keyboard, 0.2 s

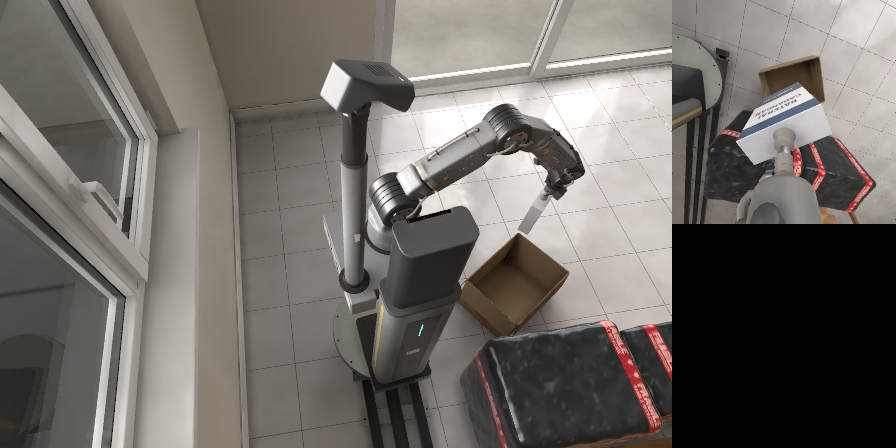R 656 1307 901, -1 99 11, 76 -6 65, 0. Base. Camera 2154, -3 85 53, 100 3 0

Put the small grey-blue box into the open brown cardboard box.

B 0 0 -2.0
